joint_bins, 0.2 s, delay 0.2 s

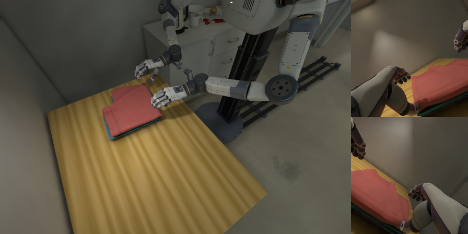R joints 41 40 -86 102 -32 -70 103, 576 -164 112, 59 -6 -81, 80 -8 59, 70, tips 15 4 124, 21 89 126, 4 89 125, -12 89 122, -27 92 108. L joints 42 31 -86 94 -37 -52 108, 596 40 113, 59 -23 -78, -79 7 -62, 70, tips 15 -4 125, 21 -89 125, 4 -89 125, -12 -90 122, -28 -92 108. Torso joints 785. Base. Camera 837 534 706, -34 -51 -79, -83 55 1

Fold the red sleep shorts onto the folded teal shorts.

128 128 128 128 128 128 128 186 128 128 128 128 128 128 128 128 128 128 128 128 128 128 128 128 128 128 128 128 128 128 186 128 128 128 128 128 128 128 128 128 128 128 128 128 128 128 142 128 128 128
